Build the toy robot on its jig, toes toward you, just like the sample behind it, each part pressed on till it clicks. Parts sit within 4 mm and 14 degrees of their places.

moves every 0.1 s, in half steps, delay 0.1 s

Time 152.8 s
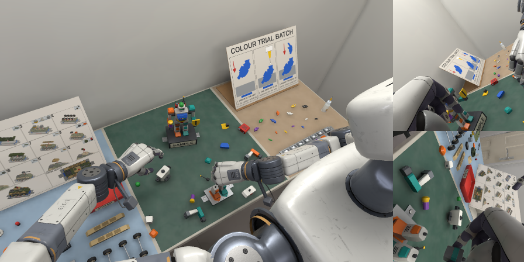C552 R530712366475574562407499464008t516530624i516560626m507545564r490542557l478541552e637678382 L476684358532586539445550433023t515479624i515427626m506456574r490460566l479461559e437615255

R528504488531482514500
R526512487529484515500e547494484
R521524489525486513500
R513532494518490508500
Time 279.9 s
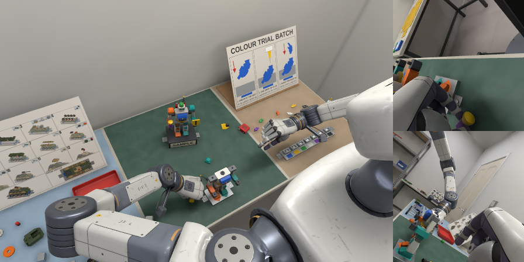C552 R573704392436570469437429470019t515523624i515571626m507543574r490541566l479539559e668629394 L507735354503597525401500512001t515465624i516442626m506456568r490460560l479460554e443642295

L501450498489494484500t501492498i501508498m500500497l500499498
L503460499484492476500m500500497
L504474498482490471500i501510497r499499499l500499499
L504480498481488470500t501491497l500499499
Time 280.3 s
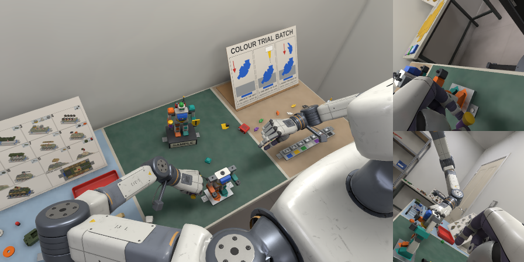C552 R573704392436570469437429470019t515523624i515571626m507543574r490541566l479539559e668629394 L508726354515598517401514507002t515465624i516441626m506456564r490459558l479460552e442640292

L502484497479486469500r500499499
L503484495479486469500i501508497r500499499
L505486496481486470500
L505488496482484471500
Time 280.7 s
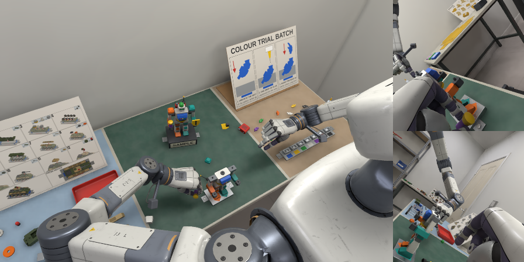C552 R573704392436570469437429470019t515523624i515571626m507543574r490541566l479539559e668629394 L509722352536593505407536493002t515465624i516441626m506456563r490458557l478459551e442644288

L506488494483484469500t501491498
L505488491482484471500
L504490493482482471500
L506490494482480471500
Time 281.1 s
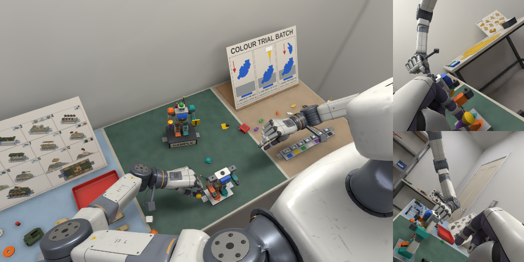C552 R573704392436570469437429470019t515523624i515571626m507543574r490541566l479539559e668629394 L511719351553585499417551479002t515465624i516441626m506456563r490458556l478459551e443649285

L507492492481480473500
L507490492481480473500
L507490492483480474500
L508492491482478475500
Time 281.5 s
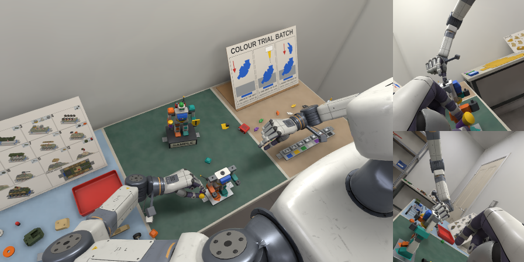C552 R573704392436570469437429470019t515523624i515571626m507543574r490541566l479539559e668629394 L513716349571570497436564458002t515465625i516441626m506456563r490458556l478459551e445653280

L508492491482476475500
L508492491482476475500
L508490491482476475500e503506472
L509492489481476477500e502504469
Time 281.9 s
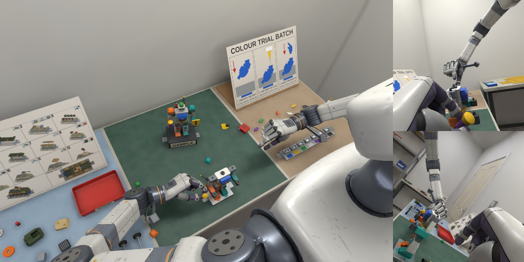C552 R573704392436570469437429470019t515523624i515571626m507543574r490541566l479539559e668629394 L515714348583556502457567440002t515465625i516441626m506456563r490458556l478459551e446656274

L509492489480476479500
L511492490480474479500
L508490491481474482500
L508490491480474483500
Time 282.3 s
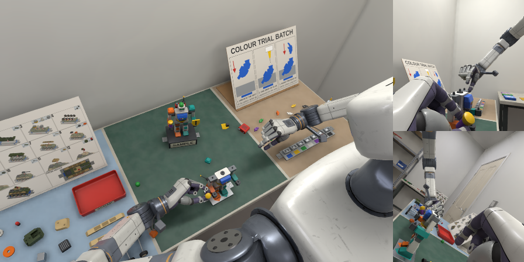C552 R573704392436570469437429470019t515523624i515571626m507543574r490541566l479539559e668629394 L518711346590543511480562424002t515465625i516441626m506456563r490458556l478459551e446657266

L508492491478474482500
L510492492478474482500
L510492492477474484500
L511492490476474486500
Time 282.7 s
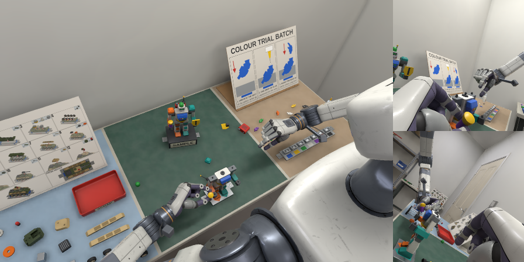C552 R573704392436570469437429470019t515523624i515571626m507543574r490541566l479539559e668629394 L519709344591534522503550413002t515465625i516441626m506456563r490458556l478459551e447658258

L511492490475474487500
L510492492475474487500
L509494493476474490500
L509494496474474489500
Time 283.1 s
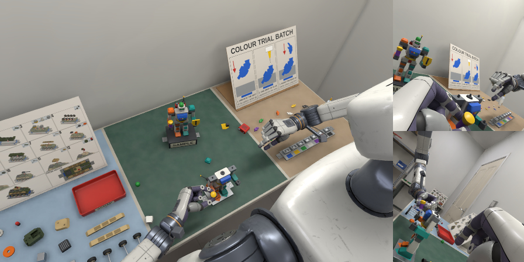C552 R573704392436570469437429470019t515523624i515571626m507543574r490541566l479539559e668629394 L521707343589531534524531408002t515465625i516441626m506456563r490458556l478459551e449657249

L509494496474474489500
L510494499473474491500
L510500503475478492500
L511504509478484494500
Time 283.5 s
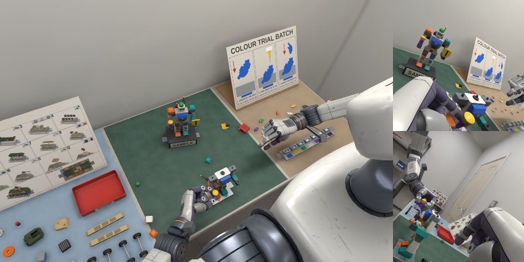C552 R573704392436570469437429470019t515523624i515571626m507543574r490541566l479539559e668629394 L523706343584532544542511410002t515465625i516441626m506456563r490458556l478459551e455660238

L506508513482488494500
L499512513490492497500
L496514514
L498510511
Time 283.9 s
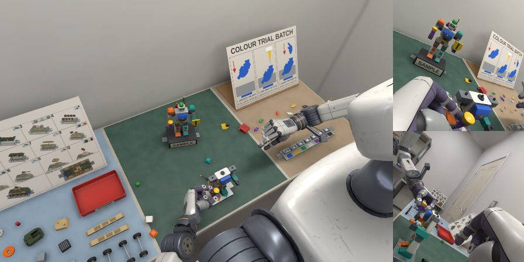C552 R573704392436570469437429470019t515523624i515571626m507543574r490541566l479539559e668629394 L524708346582534546549500413002t515465625i516441626m506456563r490458556l478459551e470670228

hold
hold
hold
L500502500498500503500
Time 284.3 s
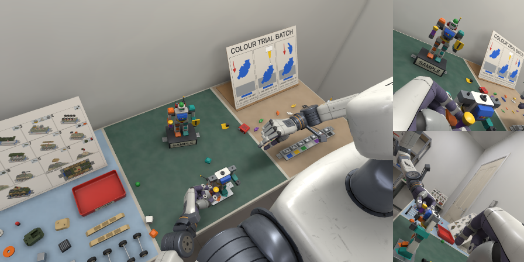C552 R573704392436570469436429470019t515523624i515571626m507543574r490541566l479539559e668629394 L524709347582534546549500413002t515465625i516441626m506456563r490458556l478459551e471671229

L499504502497500505500
L499504502
L500504500
L500506500
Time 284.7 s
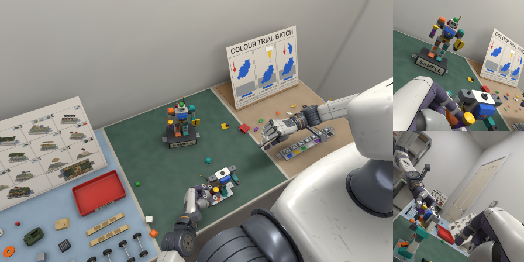C552 R573704392436570469437429470019t515523624i515571626m507543574r490541566l479539559e668629394 L524710347581537546549500413002t515465625i516441626m506456563r490458556l478459551e475673227

L500506500
L500506500
L500506500
hold
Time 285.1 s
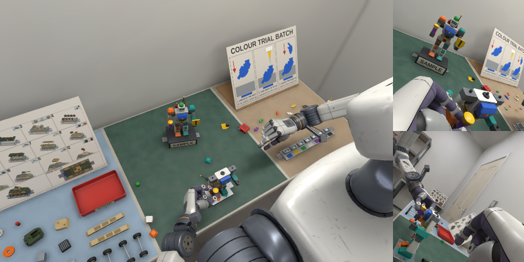C552 R573704392436570469437429470019t515523624i515571626m507543574r490541566l479539559e668629394 L524711347581537546549500413002t515465625i516441626m506456563r490458556l478459551e474673228

hold
hold
L500504500
L500508500
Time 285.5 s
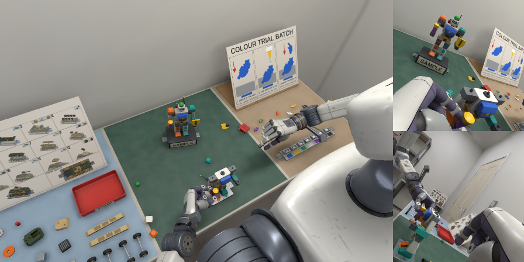C552 R573704392436570469437429470019t515523624i515571626m507543574r490541566l479539559e668629394 L524711347581537546549500413002t515465625i516441626m506456563r490458556l478459551e473673228

L500510500
L498510499t500489497
Lt500488496i502510497r500499500
Lt499486495i502512496m500499500
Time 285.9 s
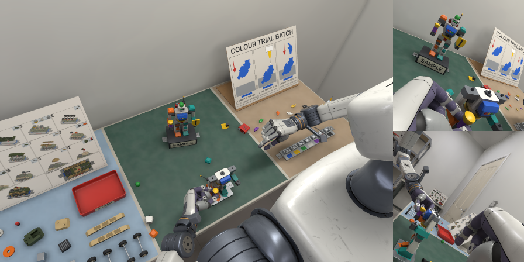C552 R573704392436570469437429470019t515523624i515571626m507543574r490541566l479539559e668629394 L524712347581536546549500413002t517465625i516441626m506456563r490458556l478459551e472672230

L500502500t499484494i502514495r500499499
L500496500t499483494i502515495
L500494500t500482493i503517494m500500499
L500492500t501485494i503515495
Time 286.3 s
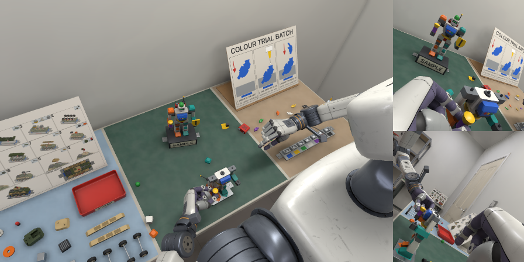C552 R573704392436570469437429470019t515523624i515571626m507543574r490541566l479539559e668629394 L524712347581537546549500413001t515464624i516441626m507455563r490457556l478459551e472672229

Lt501490497i502510497
Lt501489496i501512496
Lt501487495i501514495
Lt501485495i502516495
Lt502488496i502512496
Lt501496499i501504499
L500500500t500501500i500499500
Lt500503500i499497500
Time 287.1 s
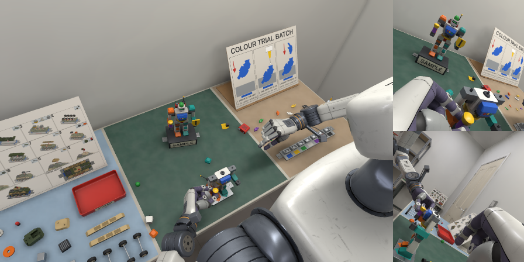C552 R573704392436570469437429470019t515523624i515571626m507543574r490541566l479539559e668629394 L524711347581537546549500413002t515465624i516440626m507455562r490457556l478459551e474673228

Lt500505500i499495500
L501502498t501510500i500491499m500501505r500502504l500501502
Lt501507500i500493499m500501504r500501503l500502505
Li500496499m500501508r500502507l500501504
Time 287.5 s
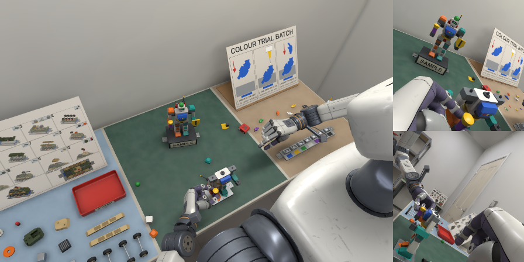C552 R573704392436570469437429470019t515523624i515571626m507543574r490541566l479539559e668629394 L524711347581537546549500413010t514470624i515435626m507455563r490457557l478459552e473673228

L498500499t500504500i500496500m500500505r500500504
L490492494t500511500i500489500m500500506r500500504l501500502
L481484489m500501503r500500502
L466474482499498502500m500500503r500500502l500500502
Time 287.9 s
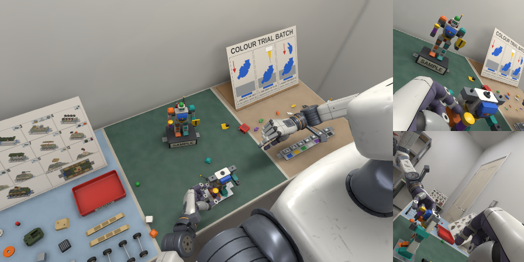C552 R573704392436570469437429470019t515523624i515571626m507543574r490541566l479539559e668629394 L523711346581537546549500413021t515478624i515428625m507456571r490459563l478460556e472671228

L458468480498496503500t500503500l500500502
L460472486495492509500r500501501
L463484492491488515500r500501501
L461492491486482520500r500501501l500500501
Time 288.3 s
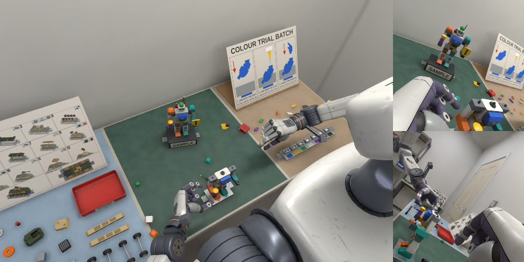C552 R573704392436570469436429470019t515523624i515571626m507543574r490541566l479539559e668629394 L515705343578540548552500415032t515485624i515420625m507456574r490459565l478460558e472666222

L459496494485478521500
L460500497481476524500
L461504500480476523500
L461506500480476523500
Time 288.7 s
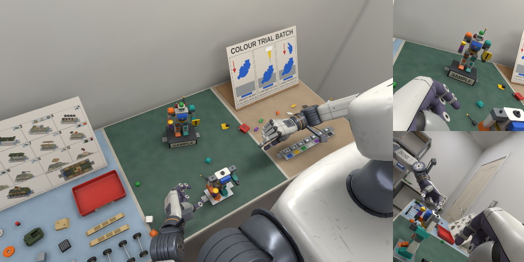C552 R573704392436570469437429470019t515523624i515571626m507543574r490541566l479539559e668629394 L506705342563557552564500423033t515486624i515420625m507456574r490460566l478460559e496675215

L465508500478476522500l501501500
L465508500478476522500e561538534
L465508500476476521500e548536540
L468510500474478520500
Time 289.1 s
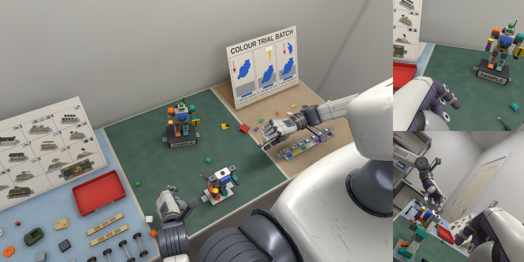C552 R573704392436570469437429470019t515523624i515571626m507543574r490541566l479539559e668629394 L497707341543574552577500436033t515486624i515420625m507456574r490460566l479461559e513684220

L468512500475478518500
L468512500474476517500
L470512499472476516500e514530555
L470512499473478514500e491524550
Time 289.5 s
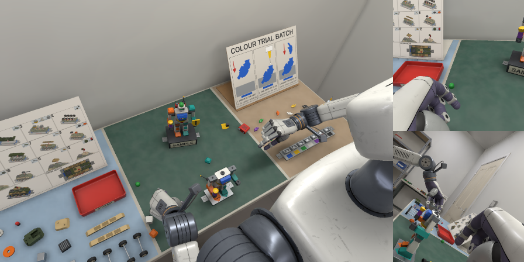C552 R573704392436570469436429470019t515523624i515571626m507543574r490541566l479539559e668629394 L489710340524587542587500451033t515486624i515420625m507456574r490460566l479461559e521691230

L468514500471478513500e469522549
L468516500471476513500e470520554
L469516498471476510500e467518555
L472516497470478508500e460516555
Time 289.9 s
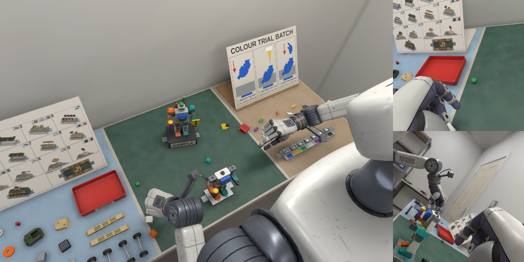C552 R573704392436570469436429470019t515523624i515571626m507543574r490541566l479539559e668629394 L483713340511595528593500464033t515486624i515420625m507456574r490460566l479461559e517695241

L473516495470478508500e468514558
L473518495470476508500e483514560
L474520494469476505500
L475520495467478504500
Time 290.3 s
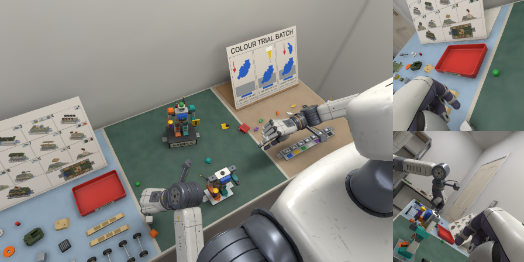C552 R573704392436570469436429470019t515523624i515571626m507543574r490541566l479539559e668629394 L475717338500600506599501483033t515486624i515420625m507456574r490460566l479461559e511699253

L476522493468478502500
L479526492471478502500
L483534493474480501500
L490536494479484499500
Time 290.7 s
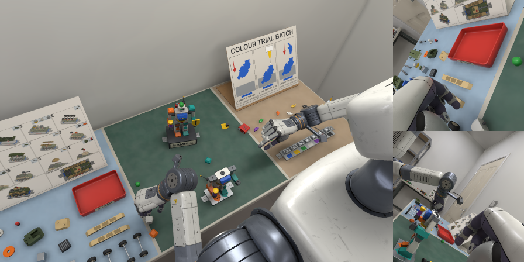C552 R573704392436570469436429470019t515523624i515571626m507543574r490541566l479539559e668629394 L470722335500599483600500500033t515486624i515420625m507456574r490460566l479461559e509700265

L496532495488492500500
L498522499
L500512500500500500500
hold
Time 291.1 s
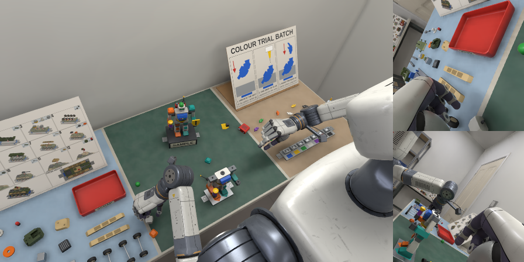C552 R573704392436570469436429470019t515523624i515571626m507543574r490541566l479539559e668629394 L469728334501596473600501507033t515486624i515420625m507456574r490460566l479461559e509700269

hold
L500520500t500498500i500502500
L500538500t500495500i500505500
L503538499
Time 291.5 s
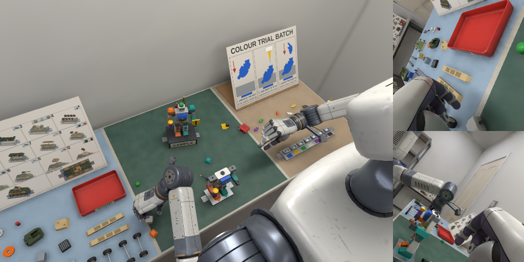C552 R573704392436570469437429470019t515523624i515571626m507543574r490541566l479539559e668629394 L469730334501596474600501507032t515485624i515420625m507456574r490460566l479461559e510700268

L503528499t500496500i500505500
L500518500t500496500i500504500
L499510502t500496500i500504500
Lt500496500i500504500
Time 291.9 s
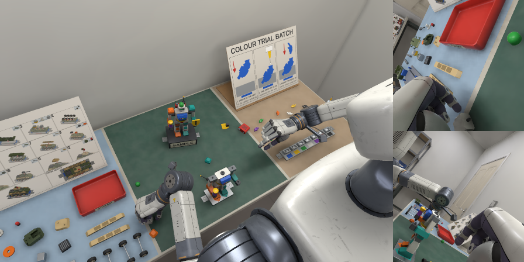C552 R573704392436570469437429470019t515523624i515571626m507543574r490541566l479539559e668629394 L469737334501596473600501507024t515480624i515427625m507456574r490460566l479461559e511700267

L500502500t500496500i500504500
Lt500496500i500504500
Lt500496500i500504500
Lt500496500i500504500
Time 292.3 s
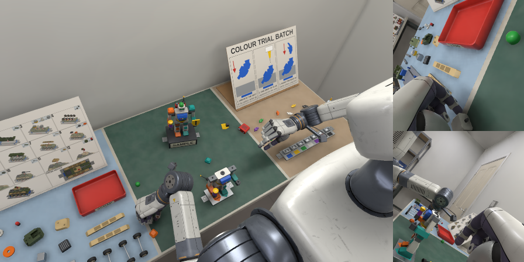C552 R573704392436570469437429470019t515523624i515571626m507543574r490541566l479539559e668629394 L469737334501596474600501507017t515476624i515431625m507456574r490460566l479461559e512700267

Lt500498499i500502499
Lt500492498i501507498m500500498r500499498l500499499
Lt501487497i502512497m500500497r500500497l500500497
Lt501486497i502513497m500500497
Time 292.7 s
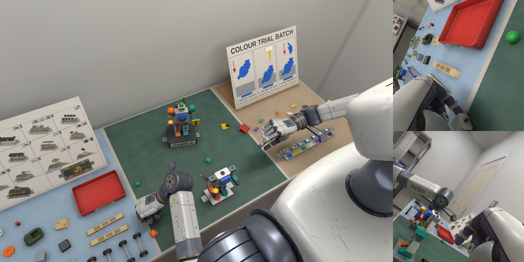C552 R573704392436570469437429470019t515523624i515571626m507543574r490541566l479539559e668629394 L469737334501596474600501507014t515474624i515433625m507456573r490460565l479461559e512700267

Li501513497m500500497r500500497l501500497
L500498500i501514496m500500497r500500497
L500486500m500500497r500500497l501499498
L500472500501502498500m500500497r500500497l500500498e488498500
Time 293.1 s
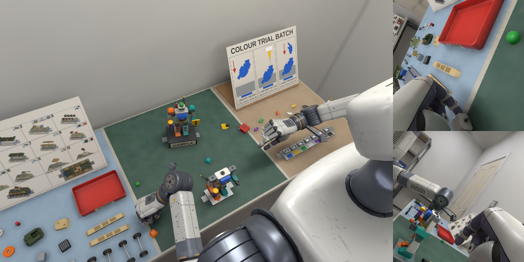C552 R573704392436570469437429470019t515523624i515571626m507543574r490541566l479539559e668629394 L469737334501596474600501507014t515473624i515433625m507456569r490460561l479461555e512700267

L502456501503504499500
L506446501504508500500t501486496m500500497r500499497l500500498
L512448503510518499500
L518456506516528500500m500500497l500499498
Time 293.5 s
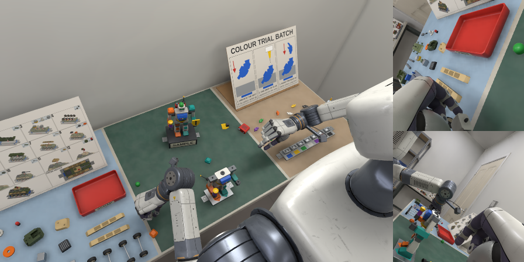C552 R573704392436570469437429470019t515523624i515571626m507543574r490541566l479539559e668629394 L470727334500597477600500502013t515473624i515433625m507456566r491460558l479460553e510700267

L522464506519532500500m500499498r499499499
L522470506518534497500
L524474507519534495500
L523478509519532495500m500500499r500499499l500499499e486490452
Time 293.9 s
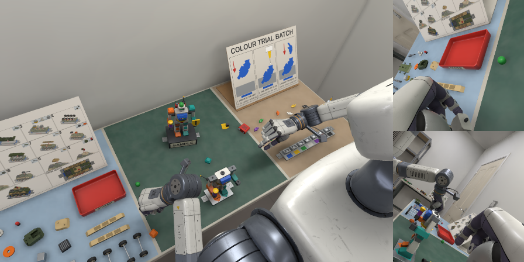C552 R573704392436570469437429470019t515523624i515571626m507543574r490541566l479539559e668629394 L474720336498599488598500481014t515473624i515433625m507455563r490459557l479460551e509699258

L524478510518532492500e484488453
L524478510518532492500e483486455
L524478510519534491500
L525480508518534490500
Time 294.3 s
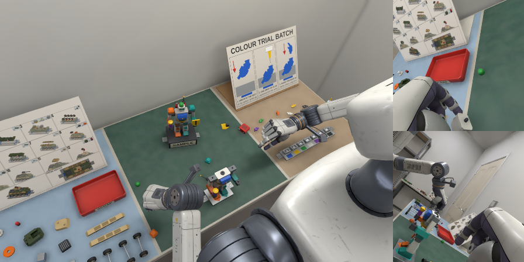C552 R573704392436570469437429470019t515523624i515571626m507543574r490541566l479539559e668629394 L480715339502600504589500455014t515473624i515433625m507455562r490458556l478459551e505697249

L524480510516532489500
L526482511516532489500
L525482513516532489500
L525480513515532486500
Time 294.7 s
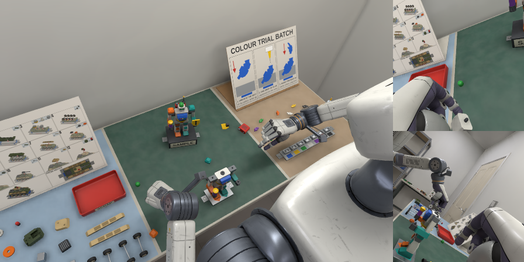C552 R573704392436570469437429470019t515523624i515571626m507543574r490541566l479539559e668629394 L486711341512598514576500435014t515473624i515433625m507455562r490458556l478459551e501693241

L525480513514534485500
L525482513512534484500
L525482513512532484500
L525484513510532483500
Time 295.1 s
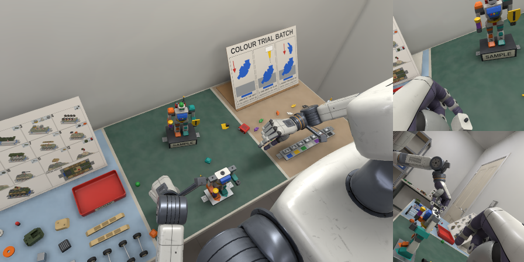C552 R573704392436570469437429470019t515523624i515571626m507543574r490541566l479539559e668629394 L492707344527595518558500418014t515473624i515433625m507455562r490458556l478459551e493689237

L524484514510532483500
L525482517508532482500
L526482515508534482500
L526484515507534481500
